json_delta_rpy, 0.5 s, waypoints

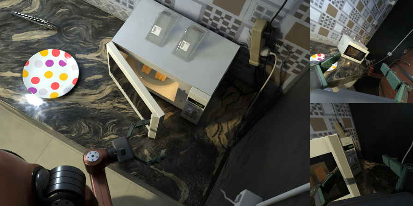R 195 -591 172, 10 -99 -3, -99 -10 0, 138. L 429 83 387, 3 -100 -7, -95 -5 32, 138. Camera -190 -362 1601, 34 -16 -92, -28 -96 7

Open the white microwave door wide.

{"right": {"position": {"x": -8.5, "y": 6.6, "z": 0.0}, "rotation": {"roll": 0.2, "pitch": 0.0, "yaw": -1.3}}, "left": {"position": {"x": -1.6, "y": -0.9, "z": -0.3}, "rotation": {"roll": 0.0, "pitch": -0.1, "yaw": -0.1}}}
